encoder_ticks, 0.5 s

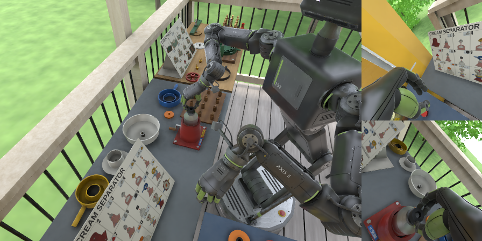R joints 69 65 -86 136 36 -83 87, 397 -236 216, -1 1 -100, 98 -22 -1, 22, tips 15 30 123, 24 70 125, 5 64 125, -10 41 57, -22 42 51. L joints 64 47 -52 113 41 -99 65, 526 247 324, 5 2 -100, -94 -33 -5, 17, tips 15 -31 124, 24 -63 125, 6 -63 125, -10 -40 66, -21 -39 60. Torso joints 453. Base. Camera 697 518 964, -21 -66 -72, -95 31 -1
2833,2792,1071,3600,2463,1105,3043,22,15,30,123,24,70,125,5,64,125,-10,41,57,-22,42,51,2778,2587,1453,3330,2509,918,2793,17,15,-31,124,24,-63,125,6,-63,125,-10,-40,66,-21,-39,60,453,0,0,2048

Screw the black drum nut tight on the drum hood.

2834,2740,1070,3593,2463,994,3159,31,14,25,124,24,75,125,5,69,125,-10,41,57,-22,41,51,2779,2588,1454,3333,2511,915,2794,17,15,-31,125,23,-62,125,6,-63,125,-10,-40,66,-21,-39,60,452,0,0,2048
